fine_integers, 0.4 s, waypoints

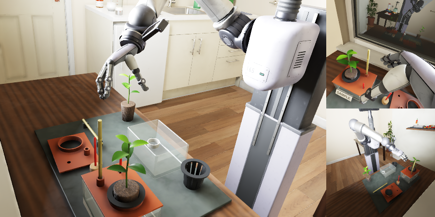R 590 -12 290, 2 59 -80, 100 -4 -1, 81, tips 13 -10 103, 18 89 104, 3 90 105, -11 90 102. Base. Camera 868 492 551, -54 -70 -46, -82 57 10
59027,-1215,28969,-19007,-18138,-6175,8060,1256,-1035,10329,1775,8900,10427,332,8963,10528,-1053,8991,10218,0,0,0

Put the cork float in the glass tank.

62208,-6596,22764,-19040,-12927,-11303,8060,1251,-1032,10330,1776,8897,10428,329,8961,10529,-1056,8988,10219,-2,1,0
